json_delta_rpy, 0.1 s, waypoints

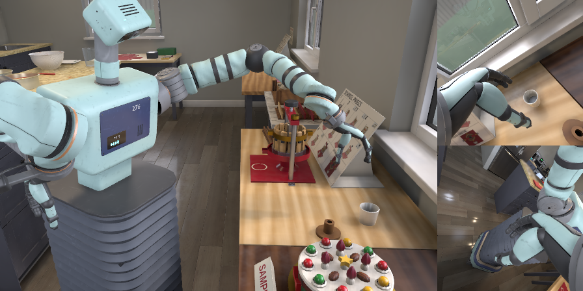R 318 -379 298, 0 0 -100, -97 25 0, 44, tips 13 11 105, 20 67 106, 6 68 106. L 673 321 204, 12 -17 -98, -79 -62 1, 74, tips 13 4 104, 20 -82 106, 6 -83 105. Base. Camera 838 -634 629, -50 77 -39, 84 54 -2

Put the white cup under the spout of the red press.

{"right": {"position": {"x": 0.3, "y": -0.3, "z": 0.1}, "rotation": {"roll": 0.2, "pitch": 0.1, "yaw": -0.7}, "thumb": {"thumb_x": 0.0, "thumb_y": -0.5, "thumb_z": 0.0}, "index": {"index_x": 0.0, "index_y": 0.1, "index_z": 0.0}, "middle": {"middle_x": 0.0, "middle_y": 0.2, "middle_z": 0.0}}, "left": {"position": {"x": 66.9, "y": 23.8, "z": -102.9}, "rotation": {"roll": -4.2, "pitch": -3.9, "yaw": 20.4}, "index": {"index_x": -0.1, "index_y": -0.1, "index_z": 0.0}, "middle": {"middle_x": -0.1, "middle_y": -0.2, "middle_z": 0.0}}, "base": {"forward": 0.1, "left": 0.0, "turn_left": 0.0}}
